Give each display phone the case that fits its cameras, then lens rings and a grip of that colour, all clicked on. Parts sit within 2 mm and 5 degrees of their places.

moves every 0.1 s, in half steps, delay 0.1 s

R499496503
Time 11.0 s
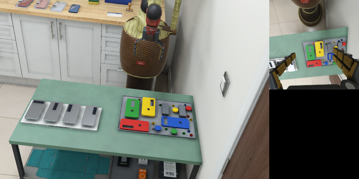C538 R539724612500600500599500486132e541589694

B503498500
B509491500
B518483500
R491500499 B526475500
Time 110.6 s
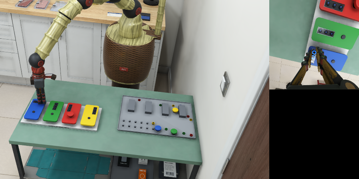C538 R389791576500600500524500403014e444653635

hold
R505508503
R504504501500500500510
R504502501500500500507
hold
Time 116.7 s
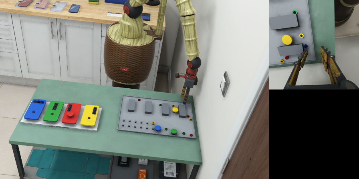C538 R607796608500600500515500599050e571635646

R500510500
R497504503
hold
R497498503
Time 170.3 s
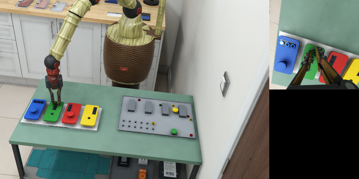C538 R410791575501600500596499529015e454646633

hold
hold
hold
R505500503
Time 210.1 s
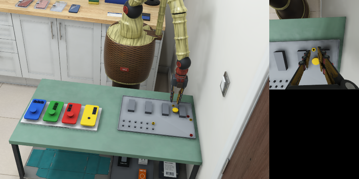C538 R590790599500600500600500494027e559629642

hold
hold
R496520501
R496540501
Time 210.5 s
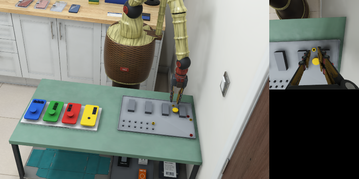C538 R590790599500600500600500494027e559629642

R497544503
R500528500
R499512503
R497502503
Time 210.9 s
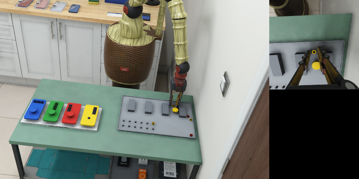C538 R589799599500600500600500494028e561636639

R497498503500500500490
R497498503500500500472
hold
R499498503
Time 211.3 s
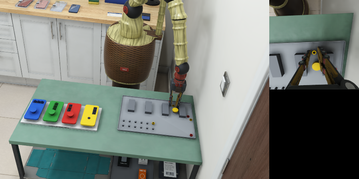C538 R589799599500600500600500494028e561636638

hold
hold
hold
hold
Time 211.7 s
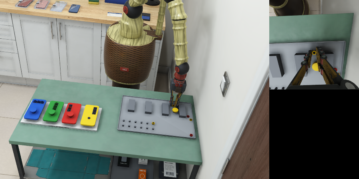C538 R589799599500600500600500494016e561636638

hold
hold
hold
hold
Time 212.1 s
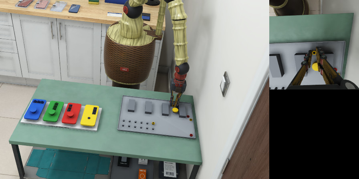C538 R589799599500600500600500494015e561636638

R499480503
R496460501
R480432498
R460420492
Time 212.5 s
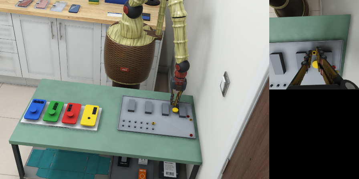C538 R588792599500600500600500494015e558630641

R429432483
R402460475
R390484470
R387494469
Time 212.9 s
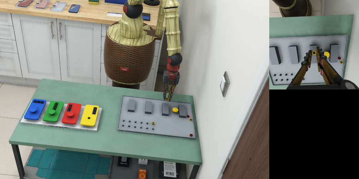C538 R573783595501600500600499494015e549623642

R388498471
R386498474
R386496474
R386496472
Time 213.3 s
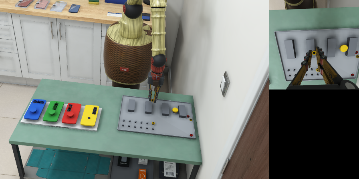C538 R547782588501600500600499494015e532621637

R385498470
R385498470
R386498472
R386498472
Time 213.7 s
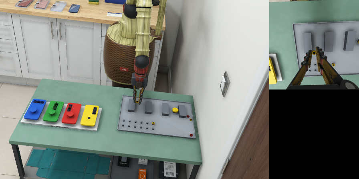C538 R527782582501600500600499494015e522622635

R386498472
R386498472
R386498472
R387498469
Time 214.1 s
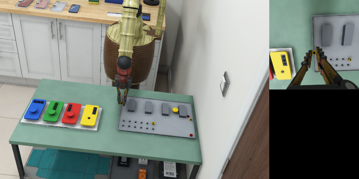C538 R504782576501600500600499494015e508624632

R387500469
R388502471
R393506474
R404510476
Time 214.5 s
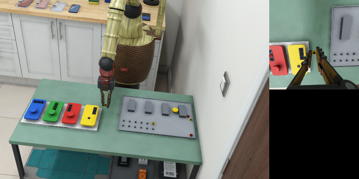C538 R481783570501600500600499494015e495627629

R432516484
R462516491
R486510496
hold
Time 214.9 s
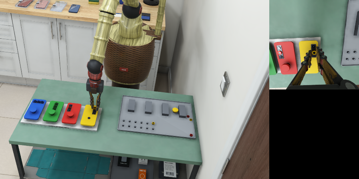C538 R468787566501600500600499494015e487633627

hold
hold
R501498502
hold
R501498502
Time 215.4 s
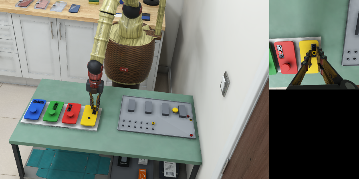C538 R468787566500600500600500494015e487633627

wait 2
R501506502
R499514503
R499518503
R499514503
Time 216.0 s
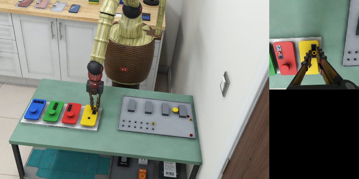C538 R468789566500600500600500494015e486635625

R501512504
R502514508
R502514506
hold
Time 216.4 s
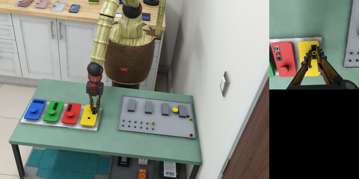C538 R468791566500600500600500494015e486636625

hold
R502510506
R501504504500500500510
R501504504500500500507
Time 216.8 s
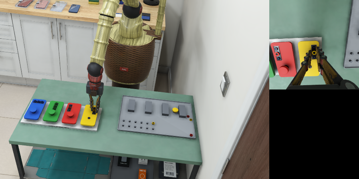C538 R468791566500600500600500494015e486636625

hold
hold
hold
hold
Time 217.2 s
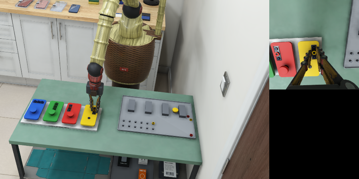C538 R468791566500600500600500494019e486636625

R501500504
R501488504
R508472504
R537458498500496500500
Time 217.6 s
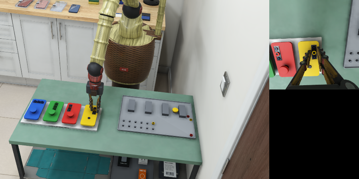C538 R468789566500600500600500494022e487634626

R571454492500494500500
R598470490500492500500
R607486486500490500500
R609496486500490500500
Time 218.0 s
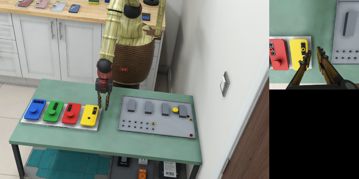C538 R483783565500600500600500499022e494630627

R609496486500490500500
R608496488499490498500
R608496488499490498500
R607496486499492498500
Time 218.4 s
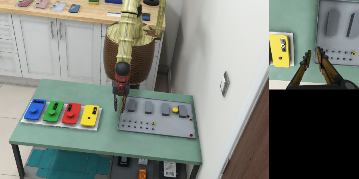C538 R506783561499600500600501506022e507629625

R607496486499492498500
R607498486499490498500
R608500488501490497500
R608504488501490497500
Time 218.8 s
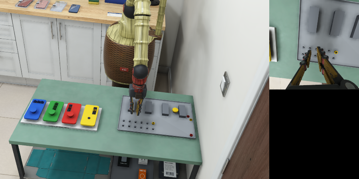C538 R529783558499600500599501512022e520631624

R605508487499490498500
R593520489499492498500
R579528491499494498500
R549532495499496498500
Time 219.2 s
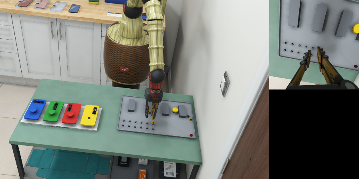C538 R552788555499600501598501519022e535638621

R521526500
R503512501
R499500503
hold
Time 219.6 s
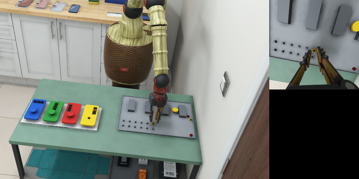C538 R555792554499600500598500520022e537641620

hold
hold
hold
R496496501
hold
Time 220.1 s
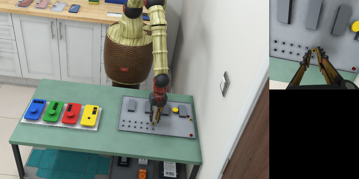C538 R555792554500600500598500520022e537641620

hold
hold
R499508503
R501522502
R501526504
